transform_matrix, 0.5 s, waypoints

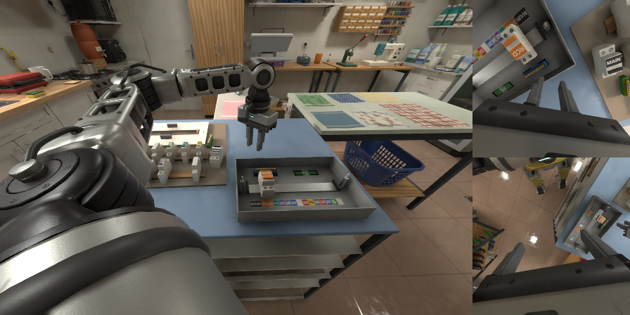R 279 -42 443, 0 0 -100, 0 100 0, 110. L 430 345 128, 0 0 -100, -8 100 0, 30. Base. Head 48 39. Camera 97 64 422, 52 58 -63, 74 -67 0
right matrix: -1.000 -0.001 -0.001 0.279 -0.001 1.000 0.001 -0.042 0.001 0.001 -1.000 0.443; gripper: 0.110
left matrix: -0.996 -0.084 0.005 0.430 -0.084 0.996 -0.003 0.345 -0.005 -0.003 -1.000 0.128; gripper: 0.030
base: 0.000 0.000 0.000
head: 0.839 0.682

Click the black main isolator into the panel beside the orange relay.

left matrix: -0.694 -0.720 0.001 0.406 -0.720 0.694 0.007 0.393 -0.005 0.004 -1.000 0.128; gripper: 0.057
head: 0.839 0.680
